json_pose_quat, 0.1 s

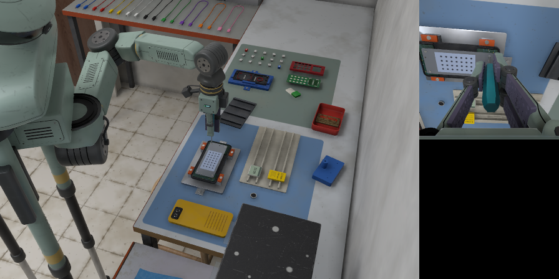R 578 123 100, 0 0 -100, 44 90 0, 12. Base. Camera 399 -782 926, 14 71 -69, 98 -19 -1
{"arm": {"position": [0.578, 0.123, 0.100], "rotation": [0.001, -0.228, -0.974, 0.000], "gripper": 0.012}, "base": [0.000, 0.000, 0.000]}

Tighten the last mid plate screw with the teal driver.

{"arm": {"position": [0.578, 0.123, 0.099], "rotation": [0.001, -0.279, -0.960, 0.000], "gripper": 0.000}}
